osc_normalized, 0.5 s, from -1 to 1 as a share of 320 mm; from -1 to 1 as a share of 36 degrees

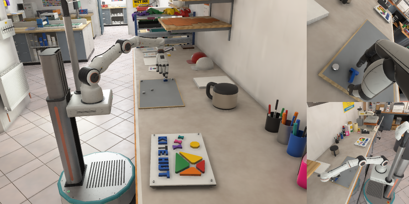R 629 365 50, 0 0 -100, 3 -100 0, 38, tips 21 25 177, 22 108 178, 8 61 106, -14 57 94, -30 55 85. Base. Camera 379 -1636 764, 6 90 -43, 100 -9 -4

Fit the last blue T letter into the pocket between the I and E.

[0.002, -0.004, -0.020, 0.000, 0.000, 0.000, 0.52, 0.000, 0.019, 0.000, 0.000, -0.019, 0.000, 0.000, 0.000, 0.000, 0.000, 0.000, 0.000, 0.000, 0.000, 0.000, 0.000, 0.000, 0.000]
